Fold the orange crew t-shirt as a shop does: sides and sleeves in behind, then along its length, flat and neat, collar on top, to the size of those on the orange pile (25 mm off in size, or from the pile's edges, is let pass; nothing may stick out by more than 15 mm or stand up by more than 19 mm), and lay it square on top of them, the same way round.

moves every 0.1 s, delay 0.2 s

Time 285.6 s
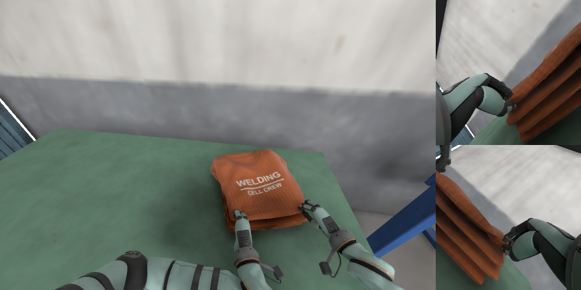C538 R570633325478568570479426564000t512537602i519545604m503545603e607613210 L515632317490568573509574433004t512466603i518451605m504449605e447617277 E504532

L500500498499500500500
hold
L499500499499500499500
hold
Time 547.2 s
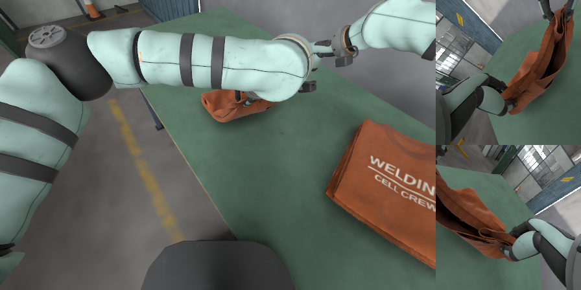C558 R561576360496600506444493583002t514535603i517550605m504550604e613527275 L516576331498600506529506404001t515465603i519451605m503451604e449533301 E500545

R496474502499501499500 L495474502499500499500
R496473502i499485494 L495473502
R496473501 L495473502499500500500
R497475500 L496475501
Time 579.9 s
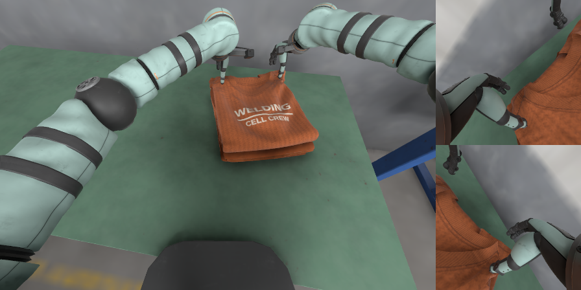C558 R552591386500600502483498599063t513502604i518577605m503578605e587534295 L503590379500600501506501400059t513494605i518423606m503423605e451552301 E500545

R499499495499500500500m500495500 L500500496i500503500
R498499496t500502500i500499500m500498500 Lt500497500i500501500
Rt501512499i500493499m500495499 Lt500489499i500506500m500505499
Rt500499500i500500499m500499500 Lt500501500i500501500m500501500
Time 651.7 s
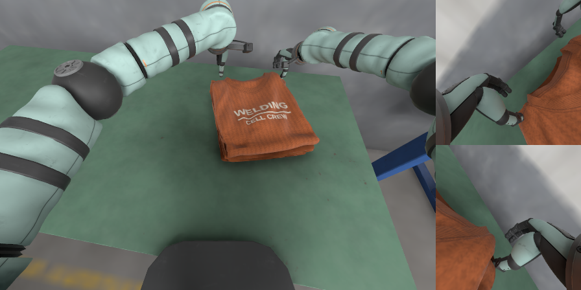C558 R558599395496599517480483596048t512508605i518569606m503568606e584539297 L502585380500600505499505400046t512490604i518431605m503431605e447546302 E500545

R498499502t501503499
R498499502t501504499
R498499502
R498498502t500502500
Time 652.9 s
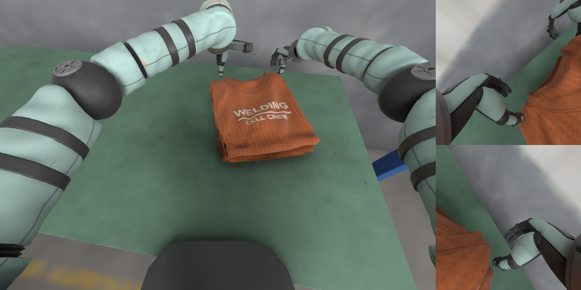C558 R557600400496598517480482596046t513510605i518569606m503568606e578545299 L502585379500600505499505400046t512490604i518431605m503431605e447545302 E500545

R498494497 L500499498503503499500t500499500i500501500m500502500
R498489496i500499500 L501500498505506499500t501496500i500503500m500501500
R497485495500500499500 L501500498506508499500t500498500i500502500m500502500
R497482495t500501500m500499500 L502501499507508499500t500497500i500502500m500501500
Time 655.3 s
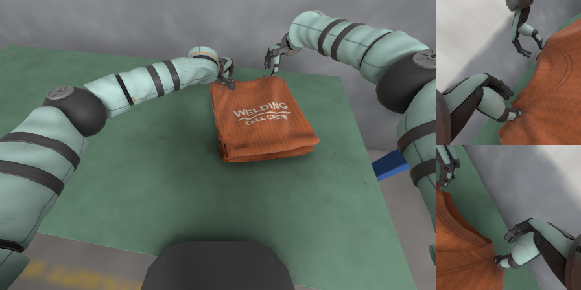C558 R549597393500600499477501597038t513514604i517564605m503565605e573541300 L508597381514594531461534414027t513481604i517441605m503440606e434557301 E500545

hold
hold
R499499497 Lt499501500
Lt499502500
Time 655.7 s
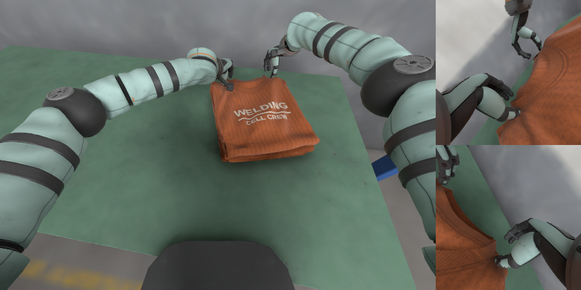C558 R549598394501600496477504597038t513514604i517564605m503565605e570543301 L508597381515594530460534415026t513479604i517441605m503441606e434557301 E500545

Rt500499500
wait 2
R500498496
hold
Lt499502501
hold
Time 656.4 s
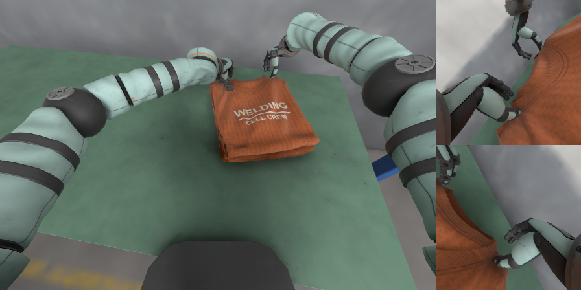C558 R549598393501600496477504597038t513514604i517564605m503565605e571543301 L508597381515594530460534415027t513480604i517441605m503441606e434557301 E500545

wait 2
R499499497500497500500t500501500i500499500 L500500500497500501500t499503500
R498500497499494500500t501505500i500496500m500499500 L500500500494500503500
R498501497499493500500t500502500i500499500m500498500 L500501500492500504500
R498502497500493499500t500504500i500497500 L500501500492500504500
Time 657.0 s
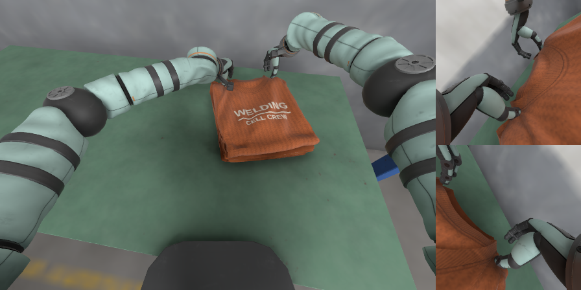C558 R549598393501600496474504596038t513514604i517564605m503565605e570544301 L508597381513595527459530414027t513480605i517441605m503441606e436555302 E500545

R497503496499493499500t500508499i500494499m500496500 L500501500492500504500
R497502496499494500500t500501500i500499500m500498500 L500500500493500504500m500501500
R497502495500494500500t500502500i500498500m500499500 L499500499496500502500
R497503494499493500500t500499500i500501500m500498500e476510500 Lt499501500i500501500
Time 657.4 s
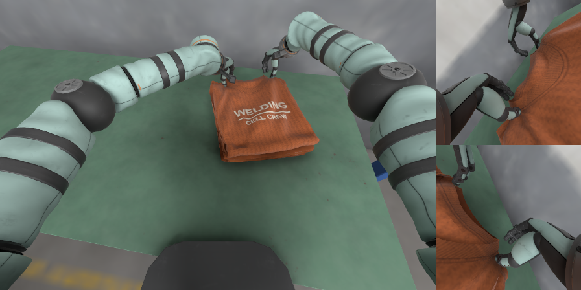C558 R548600393502600494463506593028t513519604i517559605m503561605e563548302 L508598381507599514458516411026t513480604i517441605m503441606e442553302 E500545

R499503494t501503500i500497500m500499500e480509501
Rt501501500i500499500m500498500e499503500 Lt500500501i500502500m500502500
R500502496t502501500i500498500e513499499 L499499498t501496499i500504499m500503499
R501502495501500500500t502508499i500494499m500497500e518498500 L499500497501500499500t501489497i500508498m500505498
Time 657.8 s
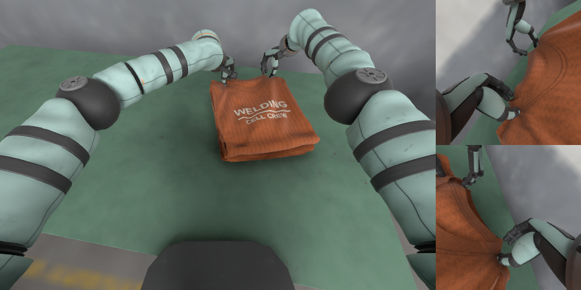C558 R548599392503600493457507590026t511521604i517558605m503560605e559549302 L508598381506599513457514411025t513479604i517442605m503441606e443552302 E500545

Rt503514497i500490498m500496499e515499499 L499500498502500499500t501484495i500511497m500506498
R500502495t502514497m500495499 L499499498502500499500
R500502495t502512497i500493498m500495499 L499499497502500499500
R501500495t501508498i500495498m500496499 Li500503499m500503499
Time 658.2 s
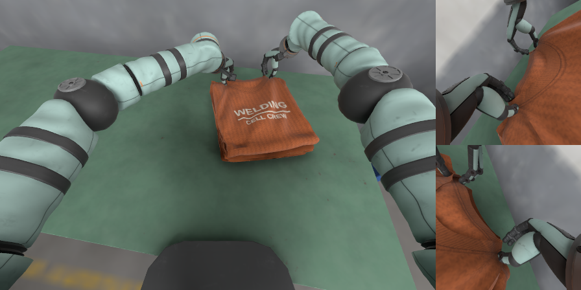C558 R548600392503600494457507590014t512528602i517552604m503557604e566547302 L508598381507599515458516411006t514468601i517451603m503447604e441553302 E500545

Ri500495498m500496499 L498498497502500499500t500496499
R501498494i500496499 L498499496i500504499m500503500
R500498494501500500500t500504499i500496500m500497500 L498499496502500499500t500496499
R501498494503500501500m500498500 L499499496504500498500t500495499i500505499m500503500e495500500
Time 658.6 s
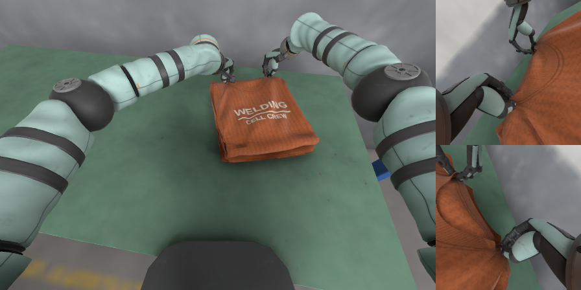C558 R549601391503600494457507590000t514537600i517546602m503552603e570546301 L507598380508598517458519411001t514464601i518452603m503450603e438554302 E500545

R501498494503500502500t500503499i500496499m500498500 L498499496504500498500i499505499
R501498494503500502500t500504500i500495499m500497500 L498499495504500498500t501494498i499506498m500504499
R501499494503500501500t500504499 L498499496504500498500t501493498
R501498494503500501500m500498500 L498499496504500498500i500507498
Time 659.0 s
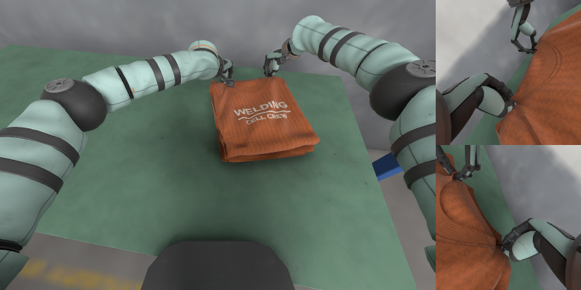C558 R549601390501600497457503590000t513538600i518545603m503550603e577544299 L507598379511597522458525412000t514464601i517453604m503451604e434554301 E500545

R500498495503500502500t501506498i499493497m500497499 L499499496504500498500m500503499
R500499496503500502500 L499499497504500498500t501493497
Rm500498500 Lt501492497i500508497m500504499
L499499498501500499500
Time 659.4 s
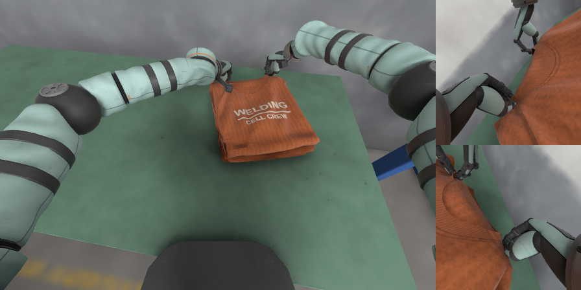C558 R549601389499600502457498590000t512539601i518545604m503547603e582542298 L507598378513595528459531414000t514464602i518453604m503452604e431556301 E500545

R499498498 Li499508497
Ri499493498m500498500
Rt502506498 L500499499
hold
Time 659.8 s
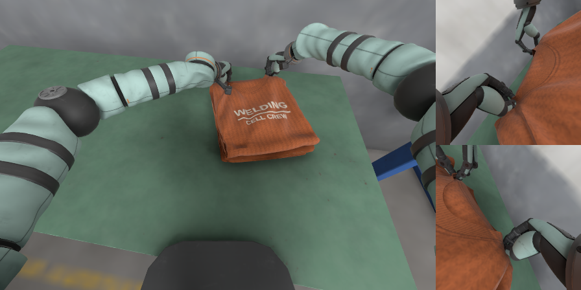C558 R550601389498600503457497590000t512540601i517545604m503546604e582542298 L507598378515594530460533415000t514464602i518453604m503453604e431556301 E500545

Rt502507498i500492497 Lt501491497
Rm500498499
Ri500491496
Rt503507497 Li500509497m501503499
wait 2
Rt502507497 Lt501491496i499510496m500504499
hold
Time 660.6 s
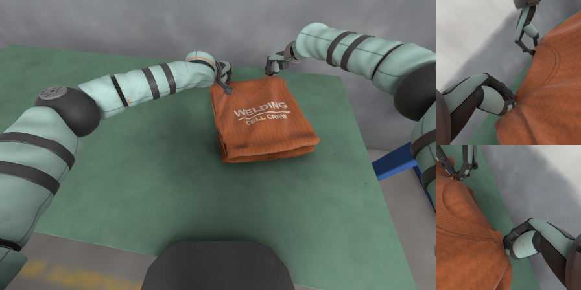C558 R550601389498600503457497590000t512540601i518544604m503545604e582542298 L507598378515594530460533415000t514464602i518453605m504454604e431556301 E500545

R499499499
L499499499t501490496
Ri499492497 L499500499
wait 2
Rm501497499
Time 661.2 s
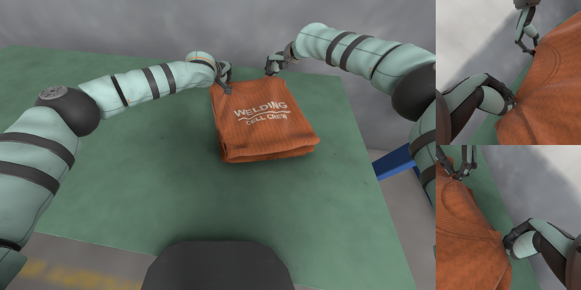C558 R549601389498600503457497590000t512540601i518543604m503545604e582543298 L507599378515594530460533415000t514464602i518454605m503454604e431557301 E500545

hold
R500498498501501500500 L500498499498499501500
R500497498 L500497499497498502500
R500495499500501500500 L500496500496497501500
R499494499500501500500 L499495500496497501500
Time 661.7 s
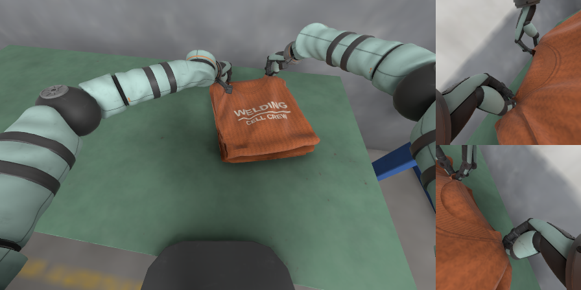C558 R550600389498600504458496590000t512540601i518544605m504545604e583542298 L507598378513595528460530413000t514464602i518454605m503454604e432555301 E500545

R499493498501502500500 L499494500497498502500
R500492498 L499494500497498502500
R500492499t502508497 L500493500496498501500
R500492499500501500500 L499493500496498501500
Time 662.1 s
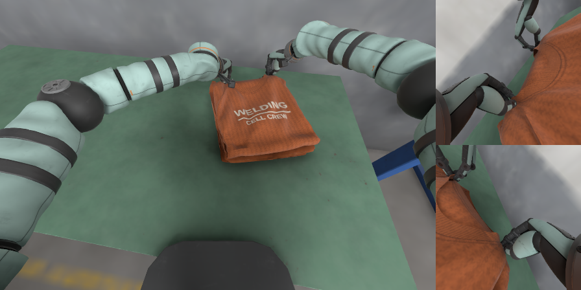C558 R550598389498600504459495591000t512540601i518544605m504545604e583541298 L507597379510597523463525410000t514464602i518454605m503455604e435553302 E500545

R499493499500502500500t501497503i499497500m499498501 L499494500497498501500
hold
Ri499498500m500497501
Rt502504498i499495498m500498499
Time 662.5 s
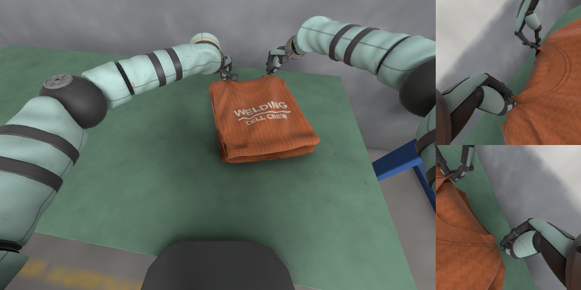C558 R550596390498600504461495592000t512537604i518544606m503544605e582540298 L507595379508598518465520409000t514463602i518454605m503455604e437551302 E500545

R499497498t502506498i499494498
R499494497502498501500t501502499i500497499m500501499
R498491497504497502500t501497500i500501499m500503500
R497488497504497502500t501491501i500507500m500507501
R496486497504496501500t501494501i500504500m500503501
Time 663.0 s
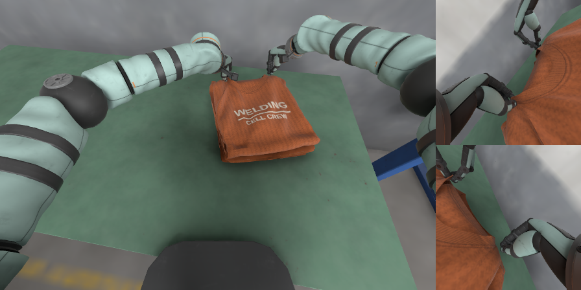C558 R549595390497600507459492591000t512537604i518544606m503544605e584539297 L507595379508598519465520409000t514463602i518454605m503455604e437551302 E500545

R496487497504496501500t501491500i500507500m500507500
R495489497504496502500t500496500i500503500m500503500
R496492496503494502500t500494500i500505500m500505500
R496494495503492503500t500497500i500503500m500502500
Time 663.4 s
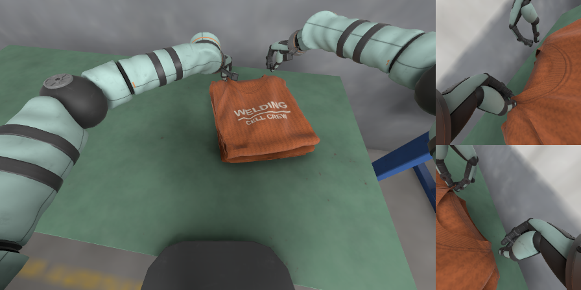C558 R548590390494599512455487588008t513529604i518550605m503550605e587538296 L507595379508598519465520409000t514463602i518454605m503455604e437551302 E500545

R496496493504491503500t500496500i500504500m500504500
R496496492504490503500
R495496491504491503500t500496500i500504500m500504500
R495496491504491503500m500503500
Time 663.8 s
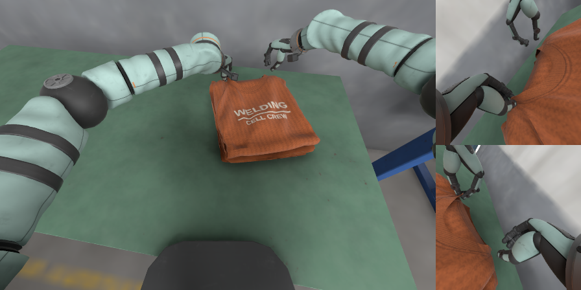C558 R546589388489598516445480581017t513525604i518554605m503554605e591541294 L507595379508598519465520409000t514463602i518454605m503455604e437551302 E500545

R496496492504491503500t500496500i500503500m500503500
R497497492503491503500t500497500i500503500m500503500
R497498494503491503500t500497500i500503500m500503500
R498498496503492503500
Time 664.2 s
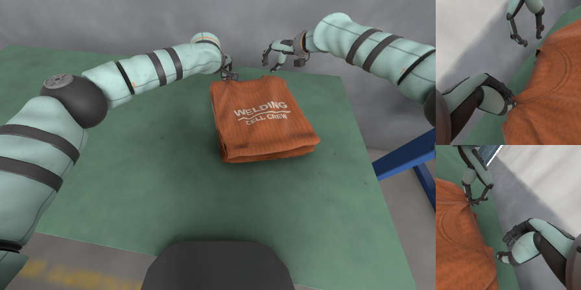C558 R544588385482596520435473571024t512521604i518557605m503558605e594545292 L507595379508598519465520409000t514463602i518454605m503455604e437551302 E500545

R499500497502495502500
R499502497
R498503498501499500500
R499505498501499500500
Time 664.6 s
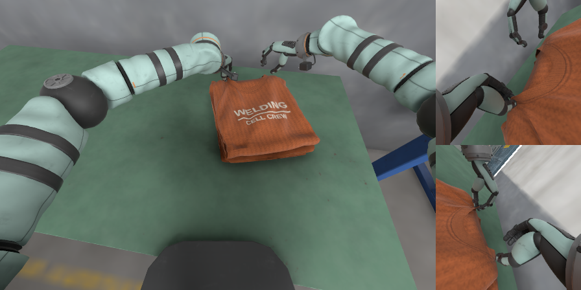C558 R544588384477595521430469564029t512519604i518560605m503560605e595549292 L507595379508598519465520409000t514463602i518454605m503455604e437551302 E500545

R499507498
R499507498500499501500
R499507498
R499508498501500500500
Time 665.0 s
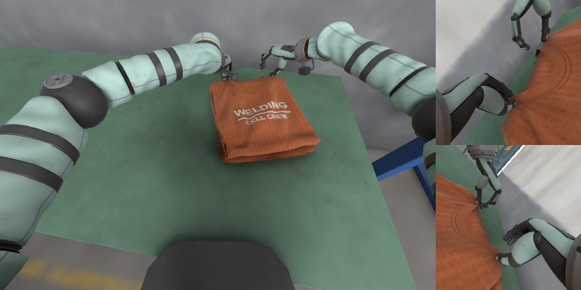C558 R544592384476595521429468562029t512519604i518560605m503560605e594552292 L507595379508598519465520409000t514463602i518454605m503455604e437551302 E500545

R500507498501500500500
R500505498501499501500
R499503498
R499502498
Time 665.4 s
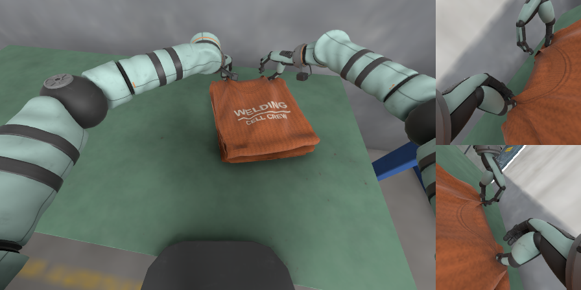C558 R544595384475594522429467562029t512519604i518560605m503560605e594555292 L507595379508598519465520409000t514463602i518454605m503455604e437551302 E500545

hold
Rt500498501
hold
hold
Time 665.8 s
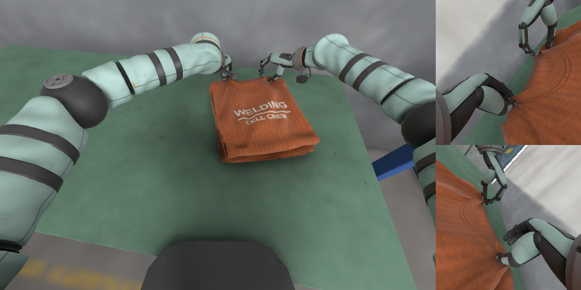C558 R544596384474594522429466561028t513520605i518560605m503560605e594555292 L507595379508598519465520409000t514463602i518454605m503455604e437551302 E500545

R498499500497499497500t500497500
R498500500495499493500
R497501500494500492500t500497500
R497501500493500492500
R497501500493500491500
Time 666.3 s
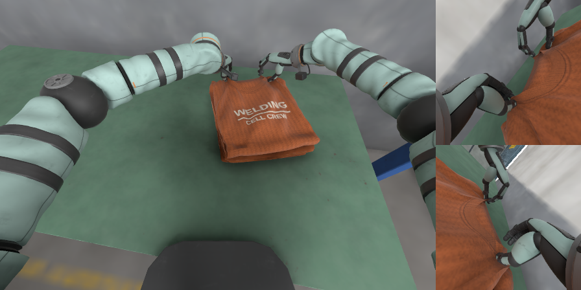C558 R543597384483597514426478563028t513519604i518560605m503560605e590552294 L507595379508598519465520409000t514463602i518454605m503455604e437551302 E500545

R498500500494500492500t500497501
R499500499496500495500
hold
R500499498t500497500
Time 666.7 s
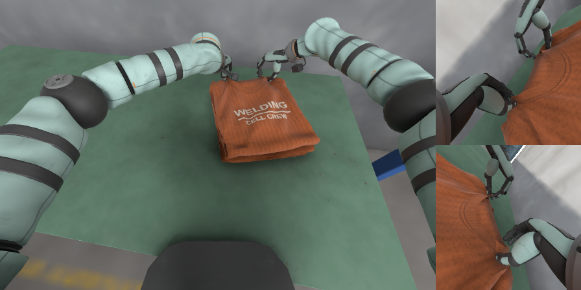C558 R543597385492599507424489564029t513519605i518560605m503560605e583549298 L507595379508598519465520409000t514463602i518454605m503455604e438551302 E500545

Ri500499500m500499500
hold
R500500498t499499500i499500500
Rt500504499i500498499m500499499
R500499497t499501500i500498500m500498500
R501499497501500501500t500502500m500499500e500500500
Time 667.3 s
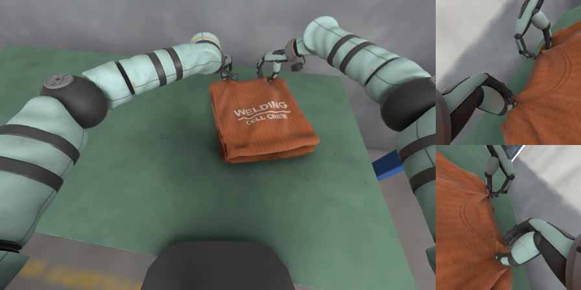C558 R544597385492600506424490564027t513520604i517559605m503559605e583549298 L507595379508598519465520409000t514463602i518454605m503455604e437551302 E500545

R501499497502500502500t500505499i500496499m500498499e502500499
R501499497502500502500t500499500i500500501m501500500
R501499496502500502500t500502500i500498500m500498500
R501499497502500502500t499498501i500500501m500499501
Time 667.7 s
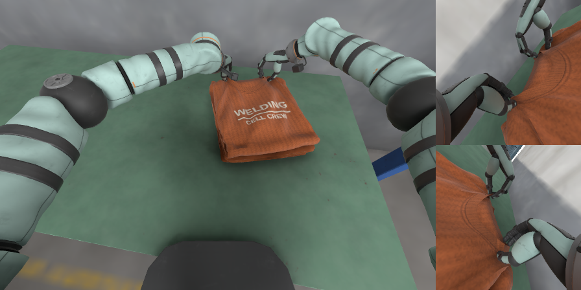C558 R544598384491599508424488564020t514524603i518556605m503557604e585549297 L507595379508598519465520409000t514463602i518454605m503455604e437551302 E500545

R501499497502500502500i500499500m499500500
R501499497502500502500t500504500i500495499m500498500
R501500497502500502500t499502501i500496500m500495500
R501500496502500503500t499498501i500499500m501500500
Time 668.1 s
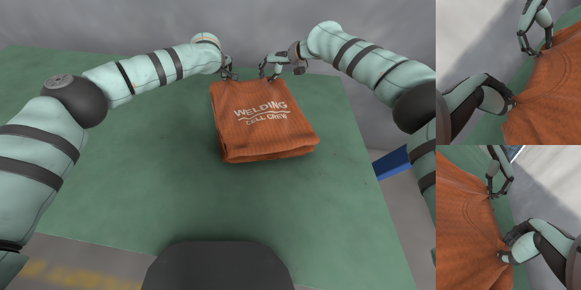C558 R545598384488599510425484564018t513525604i518555605m503557605e588549296 L507595379508598519465520409000t514463602i518454605m503455604e437551302 E500545

R502499496503500504500t500504499i500496499m500498499
R502500497504500504500t501511496i500491497m500496498
R502500497504500505500t501513495i500489496m500494498
R502499496504500505500t501510497
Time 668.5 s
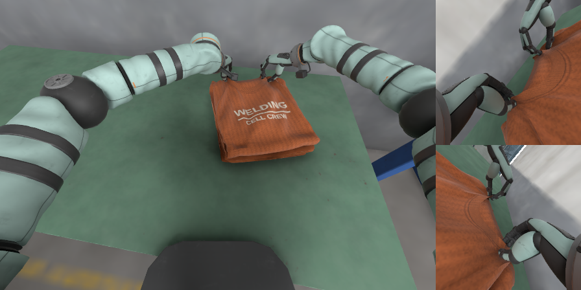C558 R545598383483597515426477563004t514533602i518547604m503552604e591551294 L507595379508598519465520409000t514463602i518454605m503455604e437551302 E500545

R501498496504500504500
R500498497504500504500i499495499
R500499498503500504500t500506498m500498500
R500499498i499493498
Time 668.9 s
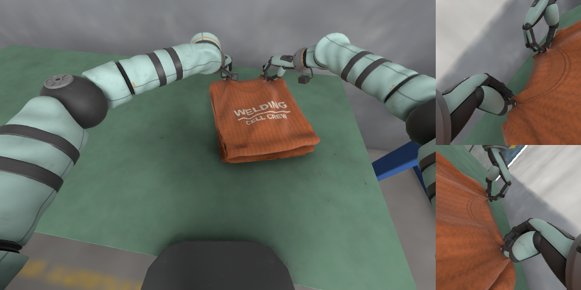C558 R546598382476595520427469561000t514536602i518547604m504549603e595554291 L507595379508598519465520409000t514463602i518454605m503455604e437551302 E500545

Rt501507498m500498500
Ri500492497m500498500
Rt501508497
Rm500498500
Ri499491497
hold
